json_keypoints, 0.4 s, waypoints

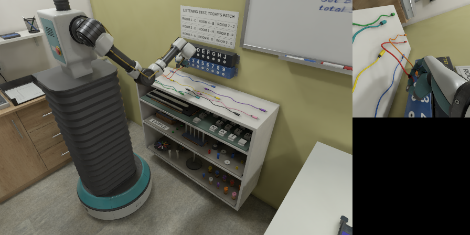R 606 -209 959, 57 9 -82, -1 99 10, 2, tips 17 34 107, 20 56 109, 7 46 63, -10 44 55, -22 42 50. Base. Camera -459 -1155 1549, 58 57 -58, 68 -73 -3
{"arm": {"points": [537.9, -220.0, 1057.7, 606.1, -220.1, 958.2, 605.9, -198.3, 960.5], "thumb": [17.1, 33.7, 106.8], "index": [19.5, 55.6, 108.7], "middle": [6.6, 45.6, 62.8], "ring": [-10.0, 43.8, 55.4], "little": [-21.8, 41.9, 50.3]}, "base": [0.0, 0.0, 0.000]}

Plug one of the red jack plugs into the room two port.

{"arm": {"points": [555.5, -217.3, 1059.9, 622.2, -217.9, 959.6, 622.6, -197.7, 961.7], "thumb": [17.7, 42.5, 101.3], "index": [20.8, 45.4, 101.8], "middle": [6.7, 44.8, 62.1], "ring": [-10.1, 44.1, 55.0], "little": [-21.1, 41.1, 51.0]}, "base": [0.1, -0.3, 0.000]}
